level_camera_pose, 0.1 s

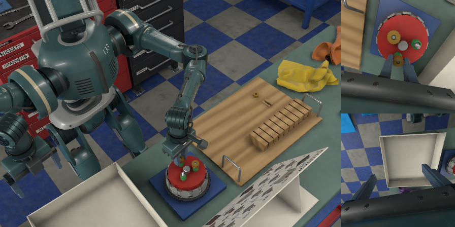R -404 846 539, 0 100 0, 68 0 73, 110. L -27 1038 721, 0 100 0, -69 0 -72, 25. Base. Camera 2032, -4 74 67, 100 6 0
R399711385500600500568500573110 L493759430500600500431500428025 B500500500

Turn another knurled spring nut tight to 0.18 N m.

L493760430500600500405500468019
